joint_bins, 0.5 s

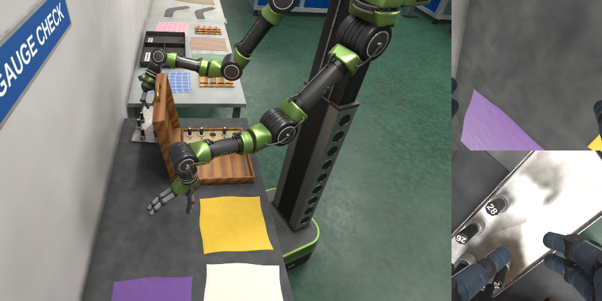R joints 31 22 76 35 -75 122, 593 -457 115, 2 2 -100, -91 -42 -3, 31, tips 0 -24 145, 12 24 146, -12 24 147. L joints 0 37 56 0 -104 0, 727 220 135, 48 0 -88, -88 0 -48, 126, tips 0 75 145, 12 -74 147, -12 -74 147. Torso joints 781. Base. Camera 919 875 1015, -38 -65 -66, -89 45 7

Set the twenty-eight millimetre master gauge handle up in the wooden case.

123 155 76 132 151 115 63 128 128 128 128 128 128 128 128 128 128 127 129 128 127 128 255 128 128 128 128 128 128 128 128 128 128 128 128 128
